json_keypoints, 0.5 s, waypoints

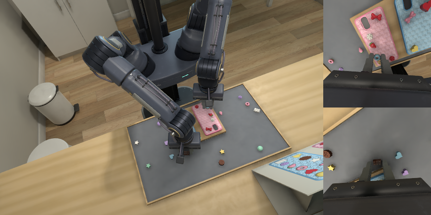R 556 -85 41, 0 0 -100, -38 -92 0, 28. L 421 68 77, 0 0 -100, -48 -88 0, 18. Base. Camera 880 -155 846, -57 5 -82, 31 94 -16
{"right": {"points": [556.9, -84.9, 160.8, 565.6, -62.9, 40.8, 547.3, -106.9, 40.9]}, "left": {"points": [421.0, 67.9, 197.1, 411.9, 50.9, 77.1, 430.1, 84.5, 77.1]}, "base": [0.0, 0.0, 0.000]}

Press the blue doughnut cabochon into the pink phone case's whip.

{"right": {"points": [556.9, -84.6, 153.0, 565.6, -62.6, 33.0, 547.3, -106.6, 33.0]}, "left": {"points": [418.9, 66.5, 186.3, 409.7, 50.6, 66.4, 427.3, 81.9, 66.2]}, "base": [0.0, -0.1, 0.000]}
